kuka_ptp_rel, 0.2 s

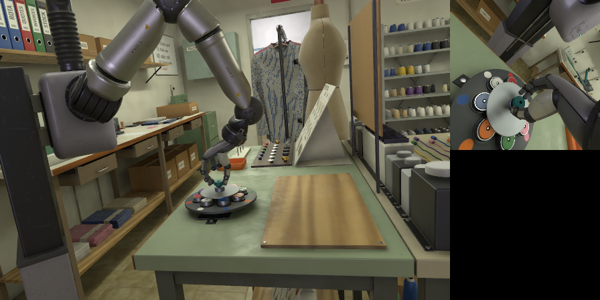R joints 145 31 -17 114 2 -58 -156, 308 -260 62, -1 2 -100, -59 81 2, 26, tips 14 19 104, 19 58 105, 5 58 104, -8 36 48. Torso joints 805. Base. Camera -76 -975 304, 49 85 -20, 85 -52 -11

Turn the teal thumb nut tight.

PTP_REL {A1 -1.70, A2 3.08, A3 10.35, A4 0.49, A5 -20.60, A6 -5.61, A7 -1.58}
GRIP(25.4)
